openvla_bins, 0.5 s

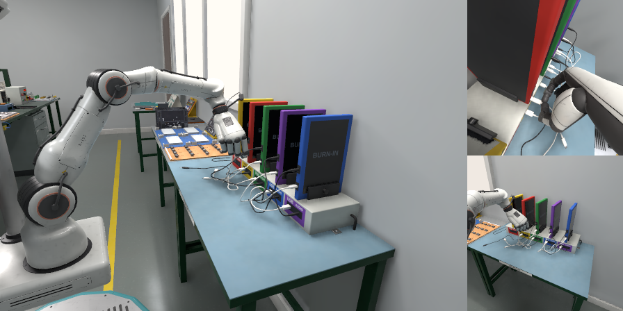R 24 3 1109, 14 82 56, 38 47 -79, 0, tips 24 58 155, 29 76 159, 10 65 89, -15 61 79, -32 59 72. Base. Camera 452, 2 -95 -30

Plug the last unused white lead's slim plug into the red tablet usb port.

131 125 131 128 128 128 0 130 138 120 130 118 119 128 128 128 128 128 129 128 128 128 128 128 128
